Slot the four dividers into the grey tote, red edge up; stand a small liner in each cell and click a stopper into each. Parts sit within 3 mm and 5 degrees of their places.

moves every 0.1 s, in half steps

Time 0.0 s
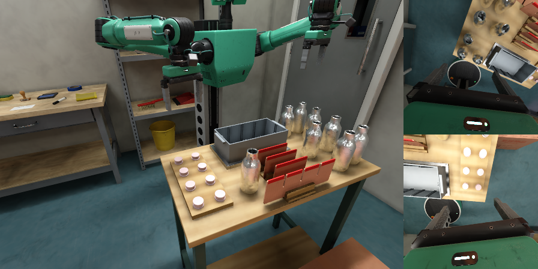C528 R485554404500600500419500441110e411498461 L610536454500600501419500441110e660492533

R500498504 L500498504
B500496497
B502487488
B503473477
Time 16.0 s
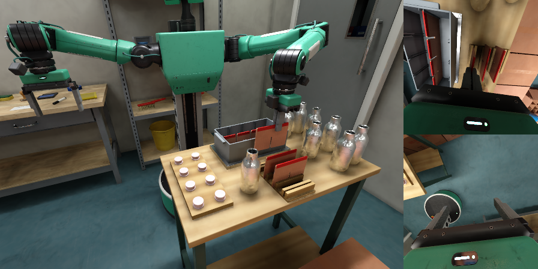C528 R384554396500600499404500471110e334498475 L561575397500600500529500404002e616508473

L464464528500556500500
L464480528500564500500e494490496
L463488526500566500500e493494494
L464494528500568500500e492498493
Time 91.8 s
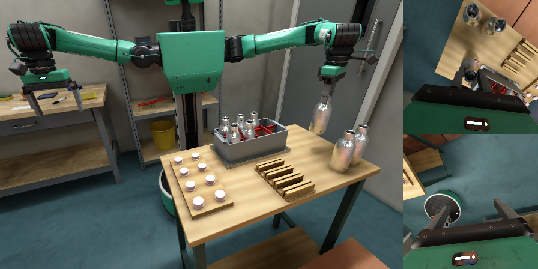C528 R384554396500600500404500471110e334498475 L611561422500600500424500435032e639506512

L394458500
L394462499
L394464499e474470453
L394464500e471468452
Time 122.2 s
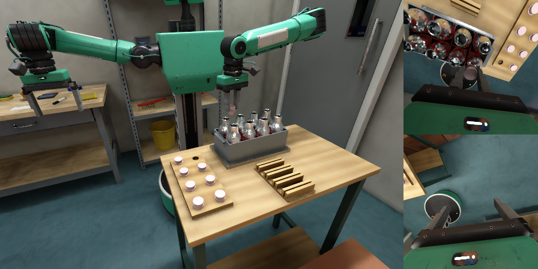C528 R384554396500600500404500471110e334498475 L529568426500600500414500449030e610498470

L598496545e575508576
L601498546e571510582
L599498547e566512586
L596496546e561514589
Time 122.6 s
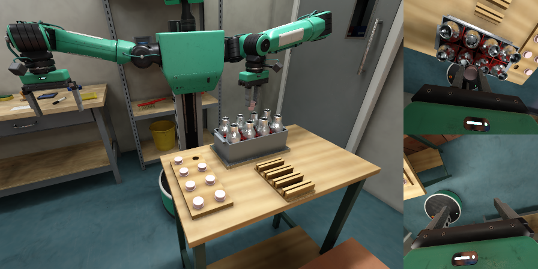C528 R384554396500600500404500471110e334498475 L551567435500600500414500449030e627500488

L585496540e550516580
L572496533e538514568
L551498525e524510548
L532498516
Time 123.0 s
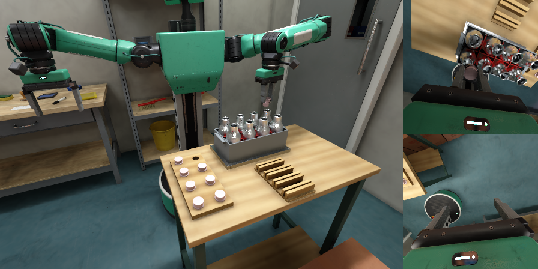C528 R384554396500600500404500471110e334498475 L566567442500600500414500449030e635503504

hold
L503500503
hold
hold
hold
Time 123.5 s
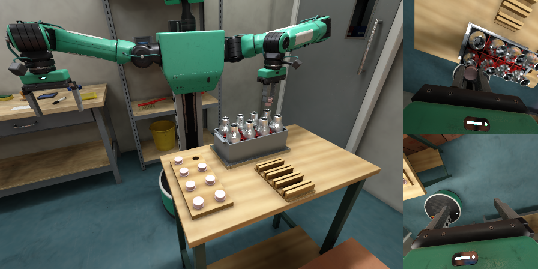C528 R384554396500600500404500471110e334498475 L568567442501600500414501449030e636503505

L501512502
L499526503
L499534503
L501534502
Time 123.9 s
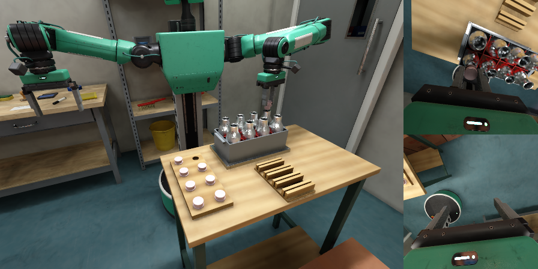C528 R384554396500600500404500471110e334498475 L568571443501600500414501448030e636506504

L501534502
L501532502
L501528502
L502528504
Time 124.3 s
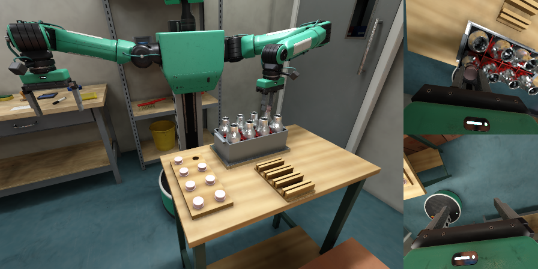C528 R384554396500600499404500471110e334498475 L567576442501600500414500448030e636508504

L502530504
L502528504
L502516504e499498498
L502504504
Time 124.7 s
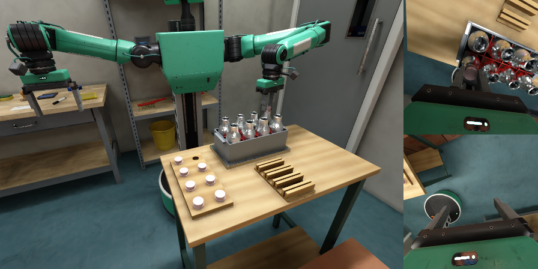C528 R384554396500600499404500471110e334498475 L567576442501600499414500448030e636508504

L502502504
hold
hold
hold
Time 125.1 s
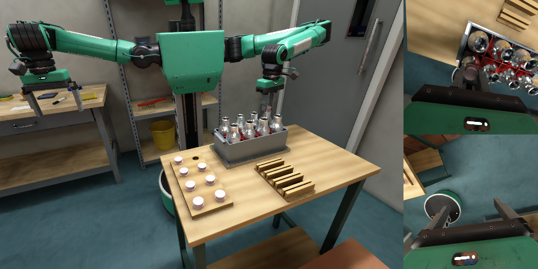C528 R384554396500600499404500471110e334498475 L568576442501600499414500448030e636507504

L501502502501500502522
hold
hold
hold
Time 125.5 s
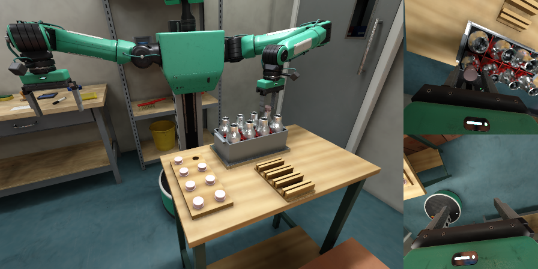C528 R384554396500600500404500471110e334498475 L568577442500600500414500448052e636508504

L500496504
L500482504
L498466501
L486450489
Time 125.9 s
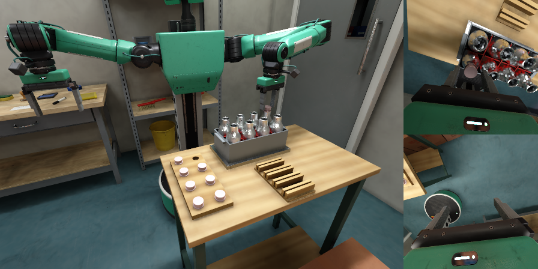C528 R384554396500600499404500471110e334498475 L567573442500600500414500448052e636506504

L467446476
L440460457
L420482440e444474407
L410500434e430482396
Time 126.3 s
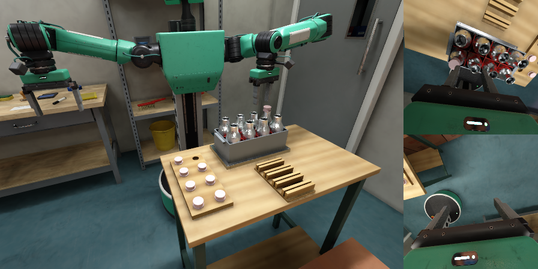C528 R384554396500600499404500471110e334498475 L556565434500600500414500449052e628501491

L407510433e428492401
L408516435e423502405
L411518436e419506412
L411518436e416510418
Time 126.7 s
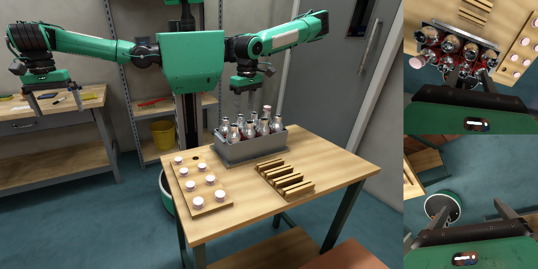C528 R384554396500600500404500471110e334498475 L536568419500600501414501448052e612500471

L411520436e412512424
L411520436
L413522435
L415532436
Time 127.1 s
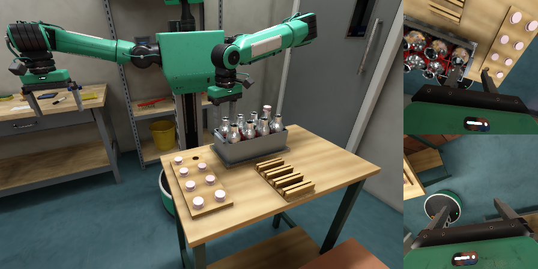C528 R384554396500600499404500471110e334498475 L516573405500600501414500448052e593503456

L420546440
L430566449
L443580458
L465586472
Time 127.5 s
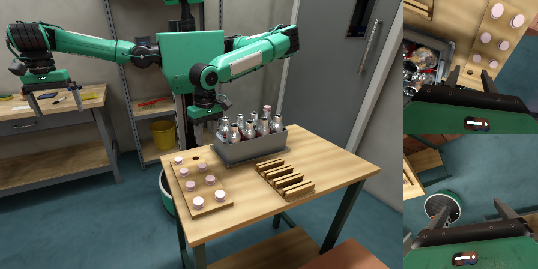C528 R384554396500600499404500471110e334498475 L500586393500600501414500448052e575513446

L482582484
L495560494
L499536498
L501516502
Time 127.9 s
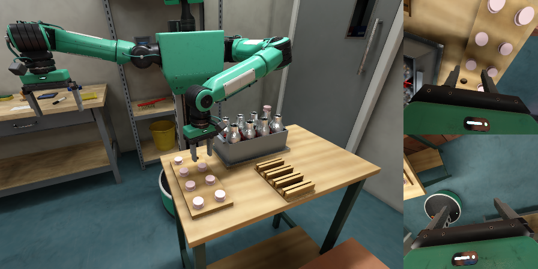C528 R384554396500600499404500471110e334498475 L497600391500600500414500448052e570521444

hold
hold
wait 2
L501508502
L501522502
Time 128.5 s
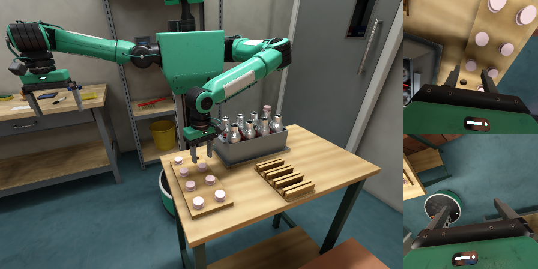C528 R384554396500600499404500471110e334498475 L497601391500600500414500448052e570522444

L501536502e490518498
L501544502
L501536502
L501522502
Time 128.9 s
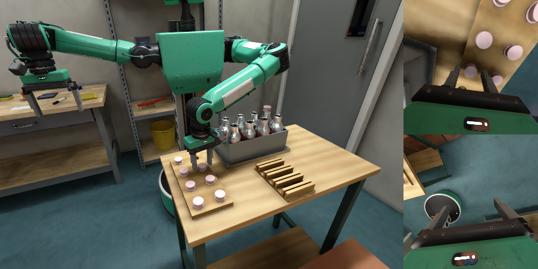C528 R384554396500600500404500471110e334498475 L497610391500600500414500448052e568526444

L503508501
hold
hold
L501498502500500500460
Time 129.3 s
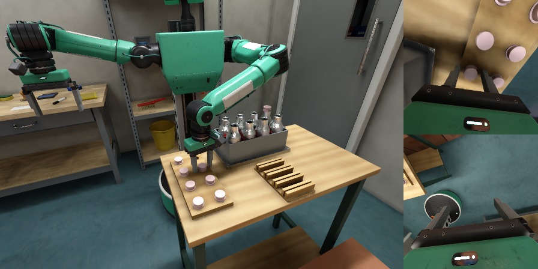C528 R384554396500600499404500471110e334498475 L497611391500600500414500448052e568527444

L501498502500500500460
L502498504500500500460
L502498504500500500490
L501498502500500500490
L501498502498500501490
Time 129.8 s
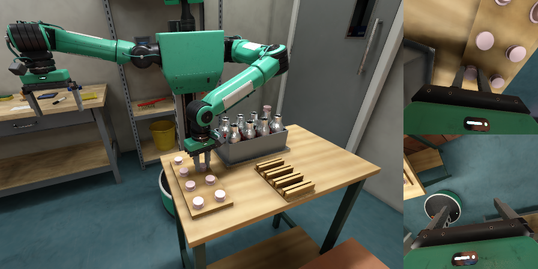C528 R384554396500600500404500471110e334498475 L497611391500600500414500448030e568527444

hold
L501498502500500500500
L501498502
hold
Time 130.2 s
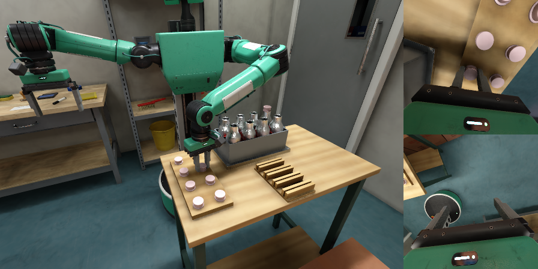C528 R384554396500600500404500471110e334498475 L497611391500600500414500448030e568527444

hold
L502484504
L502466504
L501436502
